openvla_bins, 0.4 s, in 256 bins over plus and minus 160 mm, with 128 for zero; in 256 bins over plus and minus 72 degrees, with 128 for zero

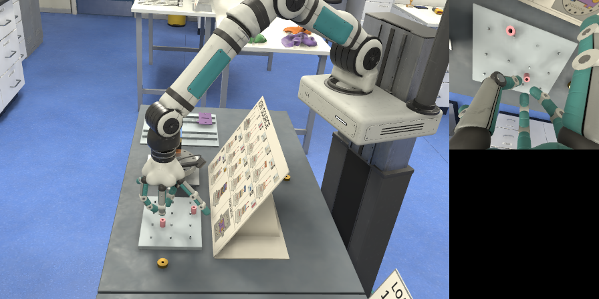R -161 147 1162, -8 86 50, -54 39 -75, 22, tips 0 -19 146, 112 -36 129, 11 15 146, -11 16 146, -111 -36 131. Base. Camera 793, 8 -86 -50

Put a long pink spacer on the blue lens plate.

127 144 132 128 126 127 37 128 128 128 128 128 128 128 128 128 128 128 128 128 128 128 128 128 128
